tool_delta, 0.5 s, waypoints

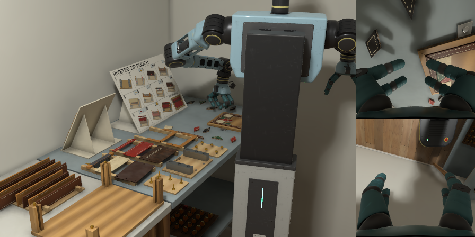R 695 544 1754, 0 100 0, -96 0 27, 112, tips 19 -66 131, 19 66 131, -19 66 131, -19 -66 131. L 201 710 2004, -9 99 -8, 65 0 -76, 34, tips 19 25 109, 19 -26 110, -19 -25 109, -19 25 109. Base. Camera 739, 0 35 94, 100 0 0

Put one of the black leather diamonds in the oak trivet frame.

R500500500500500500500t500500500i500500500m500500500r500500500 L505470499488499400501t500500500i500500500m500500500r500499500 B500500500
